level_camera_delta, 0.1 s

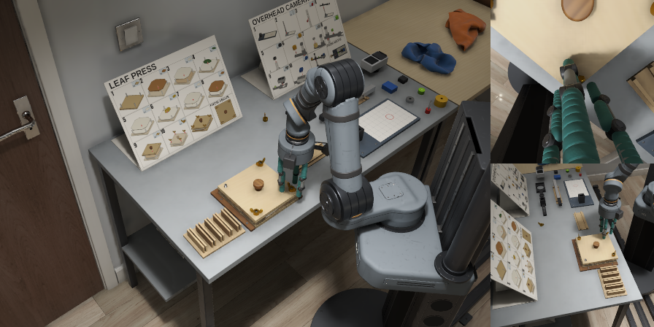R 149 1198 1095, 0 100 0, -64 0 77, 44. Base. Camera 2057, 1 71 71, 100 -1 0

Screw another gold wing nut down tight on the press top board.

R500500500500455499464 B500500500
